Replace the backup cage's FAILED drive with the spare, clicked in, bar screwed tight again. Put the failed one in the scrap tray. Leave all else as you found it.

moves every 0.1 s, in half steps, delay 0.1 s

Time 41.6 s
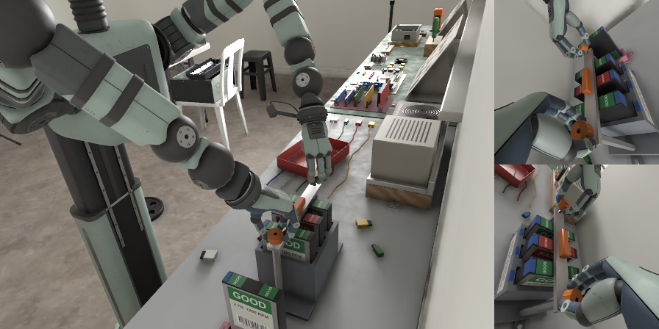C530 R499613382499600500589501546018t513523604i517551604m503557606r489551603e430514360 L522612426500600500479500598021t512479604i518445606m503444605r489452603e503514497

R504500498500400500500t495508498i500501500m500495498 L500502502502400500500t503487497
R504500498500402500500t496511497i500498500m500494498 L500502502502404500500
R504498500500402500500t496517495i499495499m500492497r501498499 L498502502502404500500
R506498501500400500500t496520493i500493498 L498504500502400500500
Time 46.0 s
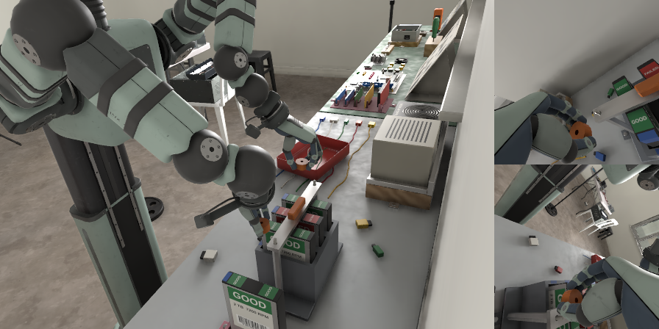C530 R490608383516599504481499598021t512522605i517552605m503557606r489551602e438515366 L516609434500600500401500510020t514478604i518447605m504443605r489452603e491507474

R461512514499558508500t500508498m500494498 L468552538498560500500t500485496
R465520514501556506500i500498499 L471566531498560500500
R467528514500556504500t500506498i500499499m501495498 L475576529500558500500t500487497i499507498
R469536514498556502500t499505499 L477580529500558500500m501506498e550574571
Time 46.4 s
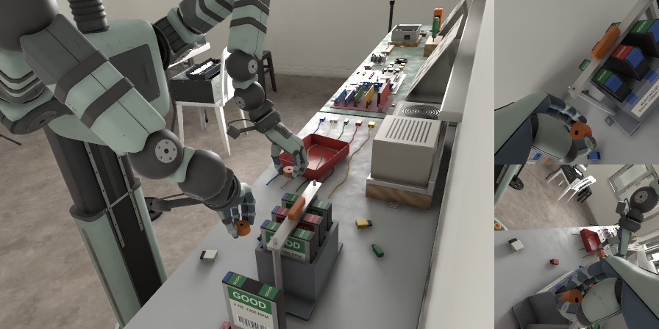C530 R481612386510599498531499595019t513522604i517552605m503557606r489552602e429508363 L508623442500600500419500558020t513478604i518447605m503444605r489452603e505518491

R473542511498554502500t499506499r500499500 L479582527498556500500t500488497i499506498e535568546
R473550509500556502500t500511497i500497499m500494498 L482588522498550500500t500489497e532578533
R475556507498558500500t500512497 L486590518498542500500i499505498m500505498e527590521
R477558509498558498500t500509498i500498500 L491582509498526498500i499505499e519582506
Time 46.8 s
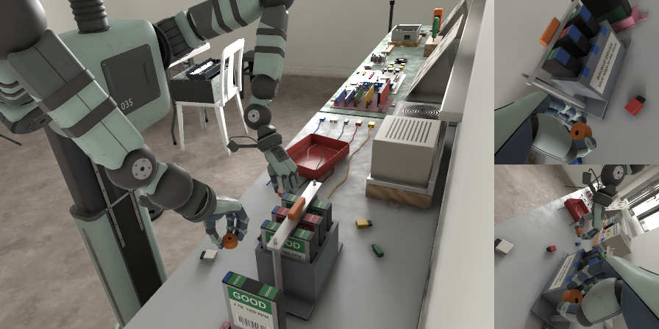C530 R475622388506600494568500574019t513522604i517551604m504557606r489551602e429513359 L505642448499600501447499585020t513478604i518447605m504444605r489452603e512535499

R477556509498558498500 L496566502498510498500t501488497i499506499m500506498
R475556509498558498500 L496546500t501485496i500508498
R475558509496556498500t499508498 L496528500m501507498
R479566506496550498500t499507498i500499499 L498518500
